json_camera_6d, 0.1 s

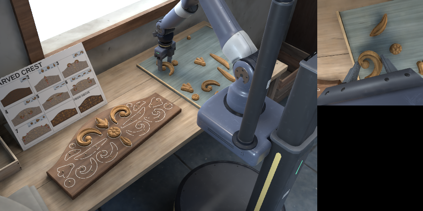R 31 -202 1741, -1 71 70, 63 -54 55, 63. Base. Camera 1136, 0 -71 -70
{"arm": {"position": [0.031, -0.202, 1.741], "rotation": [-0.776, -0.447, 0.445, 0.630, -0.544, 0.554], "gripper": 0.063}, "base": [0.000, 0.000, 0.000]}

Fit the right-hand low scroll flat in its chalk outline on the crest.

{"arm": {"position": [0.025, -0.202, 1.708], "rotation": [-0.714, -0.495, 0.495, 0.700, -0.500, 0.509], "gripper": 0.053}, "base": [0.000, 0.000, 0.000]}
